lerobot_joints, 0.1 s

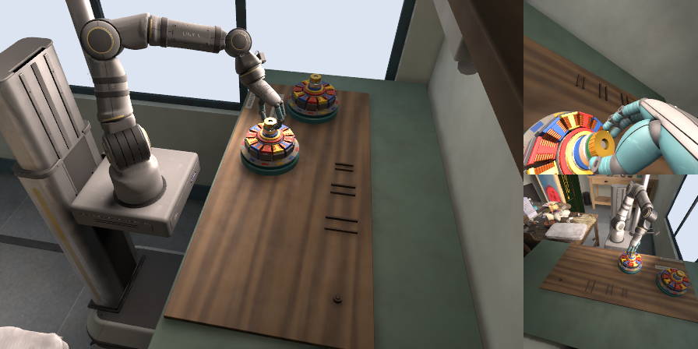R joints 48 -22 72 110 -12 58 64, 411 147 141, -1 0 -100, 84 -55 -1, 36, tips 12 15 104, 20 64 105, 5 64 106. Torso joints 446. Base. Camera 546 -699 765, -13 71 -69, 98 18 0
{"j1.pos": 48.3, "j2.pos": -22.1, "j3.pos": 71.8, "j4.pos": 110.1, "j5.pos": -11.6, "j6.pos": 57.7, "j7.pos": 63.7, "grip.pos": 45, "thumb_x.pos": 12.3, "thumb_y.pos": 15.1, "thumb_z.pos": 104.3, "index_x.pos": 20.1, "index_y.pos": 63.6, "index_z.pos": 105.3, "middle_x.pos": 5.2, "middle_y.pos": 63.8, "middle_z.pos": 105.6, "t1.pos": 445.8, "forward.pos": 0.0, "left.pos": 0.0, "turn_left.pos": 0.0}

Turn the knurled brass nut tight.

{"j1.pos": 18.2, "j2.pos": -18.6, "j3.pos": 38.0, "j4.pos": 119.8, "j5.pos": 1.3, "j6.pos": 39.6, "j7.pos": 16.9, "grip.pos": 45, "thumb_x.pos": 12.1, "thumb_y.pos": 15.5, "thumb_z.pos": 104.3, "index_x.pos": 20.1, "index_y.pos": 63.8, "index_z.pos": 105.3, "middle_x.pos": 5.1, "middle_y.pos": 63.6, "middle_z.pos": 105.5, "t1.pos": 446.4, "forward.pos": 0.1, "left.pos": -0.1, "turn_left.pos": 0.0}
